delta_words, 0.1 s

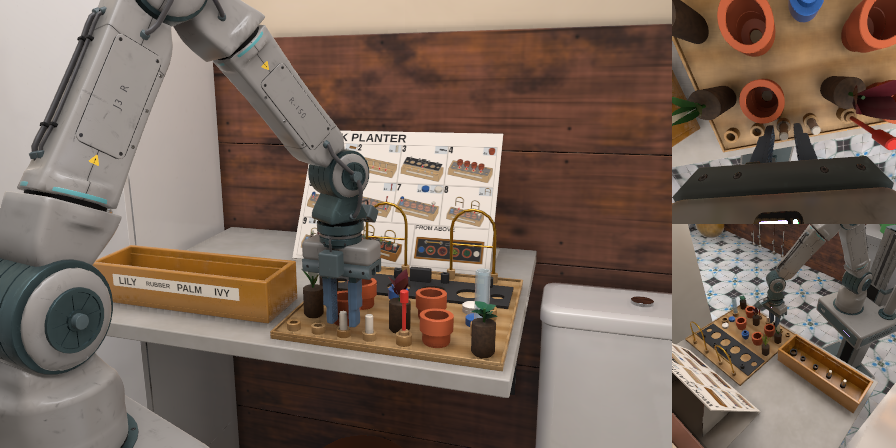R 3 387 912, 1 100 0, 90 -1 -44, 27. Camera 427, -1 25 97, 100 2 0

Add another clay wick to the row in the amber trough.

R right 1 away 1 close 21
